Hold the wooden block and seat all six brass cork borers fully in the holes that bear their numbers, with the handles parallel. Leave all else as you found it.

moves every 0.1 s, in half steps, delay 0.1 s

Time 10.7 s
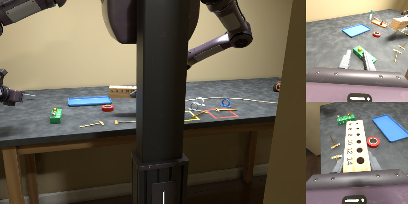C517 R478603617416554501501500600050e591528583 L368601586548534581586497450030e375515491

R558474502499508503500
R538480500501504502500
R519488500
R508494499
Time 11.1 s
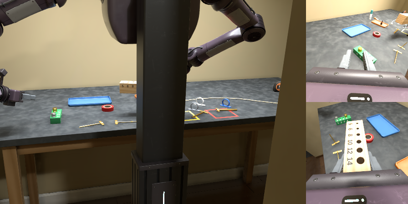C517 R489599617416553505507501600050e601521578 L367601586548534581586497450030e375515491

hold
hold
hold
B501496500
B502489500
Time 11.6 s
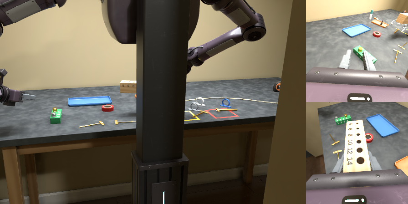C517 R489598618416553505507501600050e602520578 L367601586548534581586497450030e375515491

B504481500
B505473500
B506466500
B508459500
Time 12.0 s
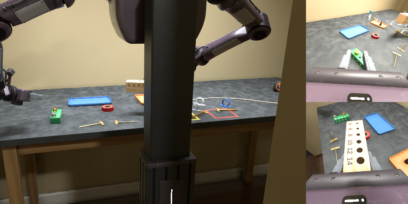C517 R497598622416553505507501600050e609520582 L376601590548534581586497450030e382515495

B509454500
B510449500
B511444500
B512440500
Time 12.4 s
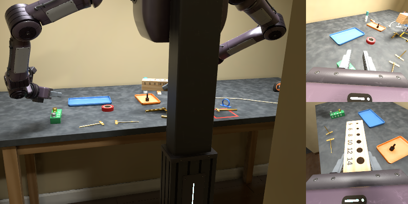C517 R517599632416553505507501600050e627520591 L395601600548534581586497450030e400515504

B512437500
B512434499
B513432499
B513433500
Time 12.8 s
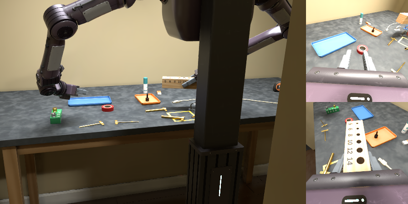C517 R543599645416553505507501600050e653520604 L421601614548534581586497450030e425515517

B513434500
B512435500
B512437500
B512440500
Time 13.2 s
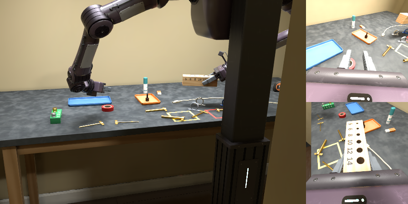C517 R570599659415553505507501600050e680520618 L448601627548534581586497450030e452515531

B511443500
B510448500
B509454500
B508461500
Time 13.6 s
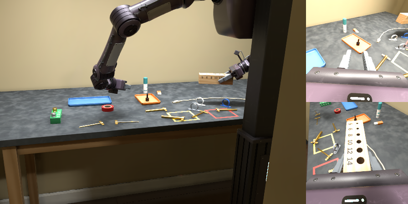C517 R592599670415553505507501600050e703520630 L471601639548534581586497450030e475515543

B506468500
B505474500
B503481500
B502489500
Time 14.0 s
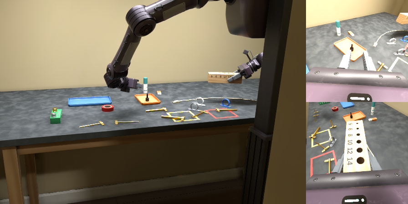C517 R605599677415553505507501600050e716520637 L483601645548534581586497450030e489515550

hold
hold
hold
hold
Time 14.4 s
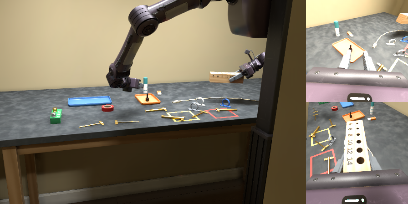C517 R606599677415553505507501600050e719520638 L484601646548534581586497450030e492515551

hold
L506496500
hold
hold
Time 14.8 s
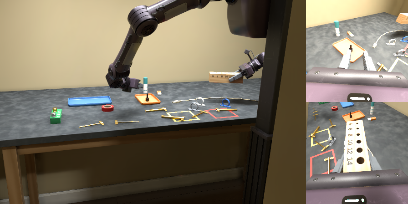C517 R606599677415553505507501600050e719520638 L484601646548534581586497450030e491515551

hold
hold
L510490491487488500500
R504498499 L518484485475476500500
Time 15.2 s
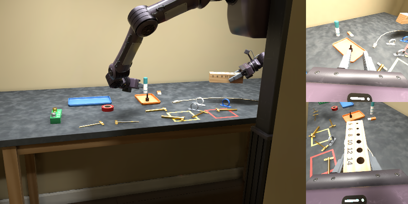C517 R606599677416553505507501600050e719520638 L484601646547535581587496451030e491515551

L521482480463466504500
L519484481457458504500
L523486480456454506500
L523486475457454510500
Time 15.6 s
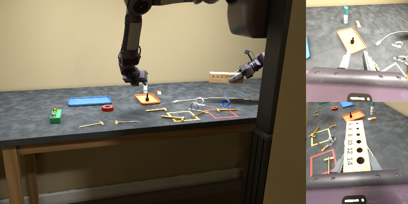C517 R606599677415553505507500600050e719520638 L488598642524559577597487480030e486495547

L528482470460452511500
L534480463463450514500
L542478455468448517500
L549476450473444520500
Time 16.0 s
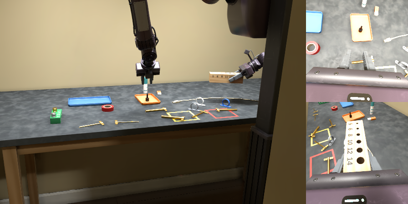C517 R606599678416553505507501600050e719520638 L495594635491580559598496520030e484476554

L560478444480440521500
L563480443488442521500
L548486461496458514500
L529496478503476508500
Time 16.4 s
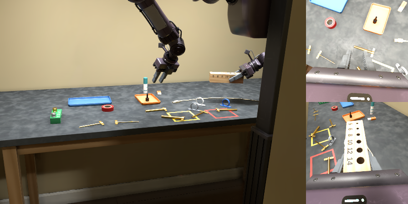C517 R606599677415553505507501600050e719520638 L508590623459583537580514558030e485484551

L516504486503484503500
L516504486503486503500
L520504485503486503500e506532500
L522502482503484501500e502526512
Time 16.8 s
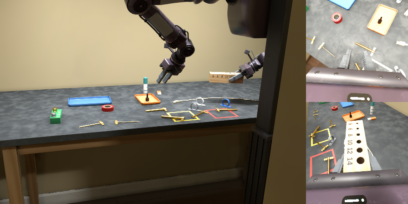C517 R606599677416553505507501600050e719520638 L511590620452581533572515568030e486494548

L520500485503486503500e499520523
L520502483501486504500e497522522
L520504483501486504500e502526518
L529516473507476502500
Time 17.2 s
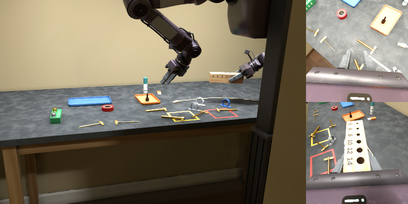C517 R606599677415553505507501600050e719520638 L516590617447580528563515576030e486499551

L544534462516460503500
L556550458520454502500
L553572462517458501500
L542590467514466497500e533572550
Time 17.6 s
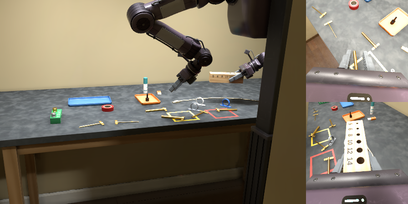C517 R606599677416553505507501600050e719520638 L525599610438576521539506592030e489512560

L525592479509478497500e528552547
L511582490504490499500
L506564492
L503542495
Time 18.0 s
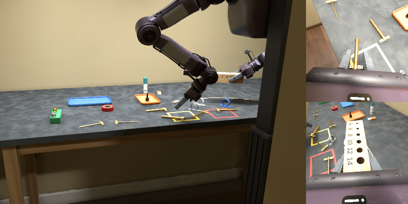C517 R606599677415553505507501600050e719520638 L530618607436575517525500597030e495525571

L501520497
hold
hold
hold
L499500498
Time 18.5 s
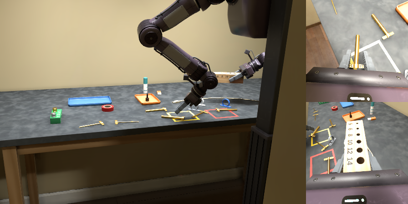C517 R606599677415553505507501600050e719520638 L530622607436575516525500597030e497528573

L499502498
L497514499502498499500
L496524499
L497526499
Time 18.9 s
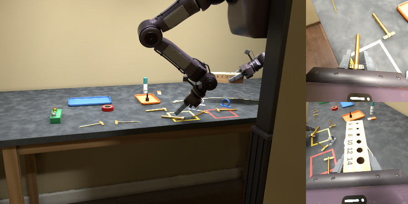C517 R606599677415553505507501600050e719520638 L530625607436575516525500597030e497528574

L497524499
L497522499
L498518501
hold
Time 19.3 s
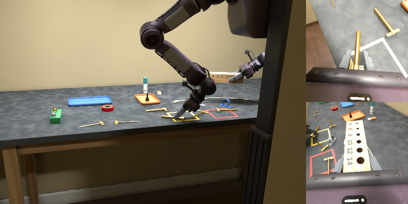C517 R606599677415553505507501600050e719520638 L529630607436575516525500597030e499530576

hold
L501500496500500500470
hold
hold
hold
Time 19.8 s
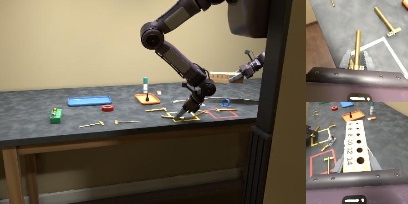C517 R606599677415553505507501600050e719520638 L529631607436575516525500597030e500530576

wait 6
L499500498
L497502499
hold
hold
